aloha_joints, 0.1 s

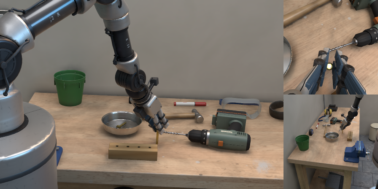R joints -3 61 101 0 -17 0, 644 28 953, 58 3 -81, 4 -100 0, 15. Torso joints 239. Camera -435 -976 1666, 65 66 -38, 72 -69 4
[-0.046, 1.069, 1.755, 0.004, -0.304, -0.001, 0.12, 0.239]

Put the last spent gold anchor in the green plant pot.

[-0.046, 1.053, 1.764, 0.004, -0.298, -0.001, 0.00, 0.239]
